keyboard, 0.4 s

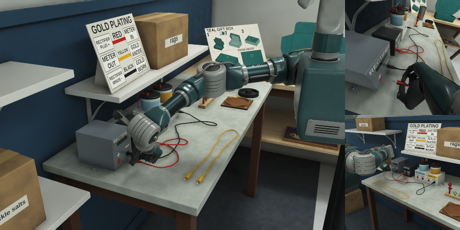R -124 578 930, -42 90 12, 49 11 86, 0, tips 18 36 106, 20 56 108, 6 45 63, -10 43 56, -22 42 51. Base. Camera 614, 0 40 92, 100 1 0

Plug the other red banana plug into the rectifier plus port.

> a9 f10 w2 q1 x1 thumb 0 -2 1 index -1 2 1
